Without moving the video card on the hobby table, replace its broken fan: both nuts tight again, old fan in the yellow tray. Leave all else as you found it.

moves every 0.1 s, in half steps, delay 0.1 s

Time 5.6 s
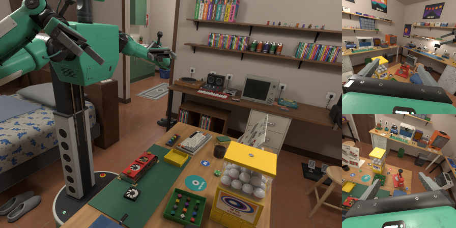C525 R443530398579550463480464409110e340563384 L495543504530508405405507471110e494574644

B498497467
hold
hold
hold
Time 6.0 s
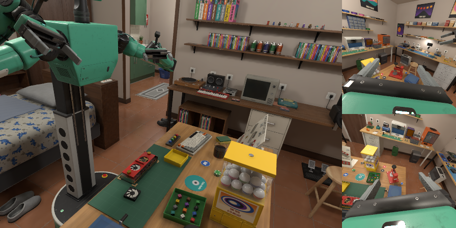C525 R430529393576549457473464411110e323563387 L491542494522507403403507478110e503574631

hold
hold
hold
hold
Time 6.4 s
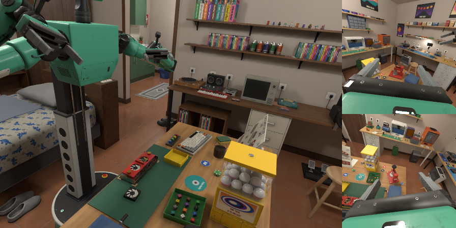C525 R430529393575549457473463411110e324563387 L491543494522507403403507478110e503574631

hold
hold
R506516511509500500460 L497522504506500503460
R512534518521500497460 L494542501511500508460
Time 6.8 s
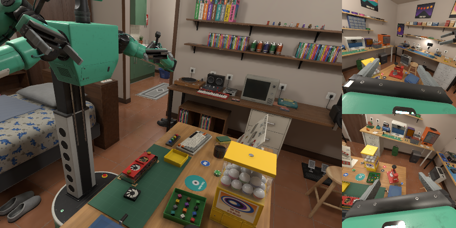C525 R431530393576550457473464411110e324563387 L491543494522508403403507478106e503574631

R522554527534502495460 L492560502517500511460
R530570534545504496460 L490574503521500514461
R536584542556508494468 L487580505524500514500
R541590546564512492500 L487582505524498514500
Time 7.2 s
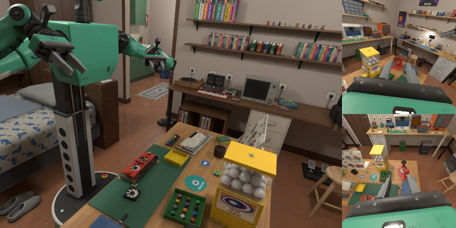C525 R437542399577558471470492405035e324566388 L489557494521523405402501479034e503574632

R542594548570516491500 L487584505524498514500
R541592546571520493500e508526507 L487586505526498515500e503512485
R540590544570524498500e513518502 L487584505526498515500
R542592543567528502500e526528502 L487582505526498513500
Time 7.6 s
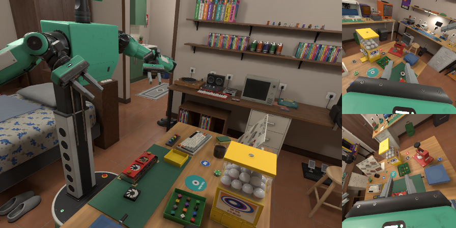C525 R447563408578563493459542419034e325573391 L487575495519543412403495477034e502576630

R541592542563532507500e540544503 L487582505524498514500
R541594542563536511500 L488584507524498514500
R540592540558540514500 L489582506526496513500
R538592541551542518500 L489582506526496513500
